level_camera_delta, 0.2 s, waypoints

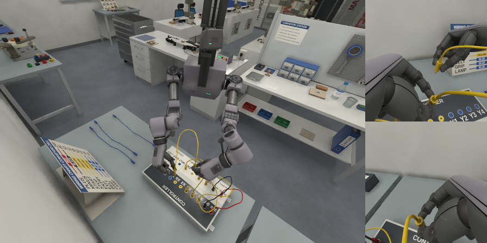R -1 677 385, 64 72 -27, -54 17 -83, 1, tips 11 34 124, 21 57 126, 5 44 65, -12 42 58, -28 39 53. L 104 676 410, -46 77 44, 66 -3 75, 2, tips 13 -34 124, 21 -56 125, 5 -45 65, -12 -42 58, -28 -40 52. Base. Camera 936, 4 68 73, 100 -6 0

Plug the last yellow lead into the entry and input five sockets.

R504541522501487501499t502507498i500493498m500500500r500500499l500500499 L505542532508513497498t502489496i499510497m500500499r500500499l500500500 B500500500
